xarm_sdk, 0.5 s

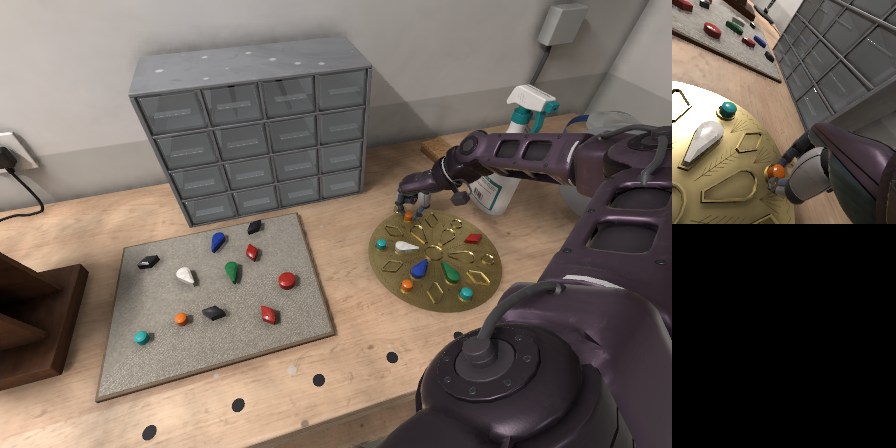R 378 -526 902, 0 0 -100, 94 35 0, 7, tips 13 26 104, 13 52 105, 6 38 53, -9 35 47, -18 35 43. Base. Head -43 46. Camera 109 -59 1407, 51 -47 -72, -68 -73 0
arm.set_servo_cartesian([377.8, -525.8, 901.5, -179.9, 0.1, 110.5])
arm.set_gripper_position(69)
arm.move_thumb(12.8, 25.7, 104.4)
arm.move_index(12.9, 51.7, 105.1)
arm.move_middle(5.6, 38.0, 52.5)
arm.move_ring(-8.5, 35.4, 47.2)
arm.move_little(-18.2, 35.1, 42.7)
base.move(0.0, 0.0, 0.0)
head.move(-43.0, 46.1)

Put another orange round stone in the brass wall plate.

arm.set_servo_cartesian([378.2, -524.8, 915.4, -179.9, 0.1, 110.5])
arm.set_gripper_position(223)
arm.move_thumb(12.8, 15.4, 104.6)
arm.move_index(12.7, 63.0, 105.5)
arm.move_middle(5.6, 36.5, 55.5)
arm.move_ring(-8.5, 34.4, 49.2)
arm.move_little(-17.7, 34.1, 44.2)
base.move(0.0, 0.1, 0.0)
head.move(-42.9, 46.1)
